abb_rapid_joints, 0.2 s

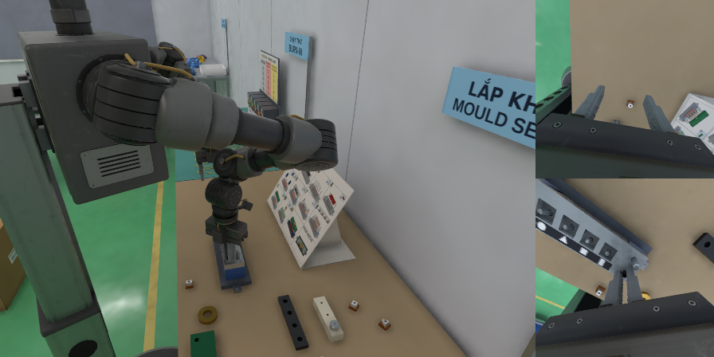R joints 71 9 -124 121 -67 -35 -6, 284 -115 94, 1 1 -100, 44 -90 0, 9. L joints 86 36 -124 109 -56 -14 48, 440 275 143, 0 0 -100, 93 -37 0, 68. Torso joints 912. Base. Camera -53 -774 728, 52 72 -46, 81 -59 0
T_ROB_R: MoveAbsJ [71.1,8.9,-123.7,120.5,-66.6,-34.7,-6.2], vmax, fine, tool0;
T_ROB_R: g_MoveTo 8.8;
T_ROB_L: MoveAbsJ [86.2,36.1,-123.7,108.6,-56.3,-13.8,47.6], vmax, fine, tool0;
T_ROB_L: g_MoveTo 68.0;
Set_torso [912.3];
Set_base [0.0,0.0,0.0];

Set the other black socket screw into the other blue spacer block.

T_ROB_R: MoveAbsJ [69.8,9.9,-121.6,119.9,-68.3,-34.5,20.1], vmax, fine, tool0;
T_ROB_R: g_MoveTo 0.3;
T_ROB_L: MoveAbsJ [86.2,36.1,-123.7,108.6,-56.3,-13.8,47.5], vmax, fine, tool0;
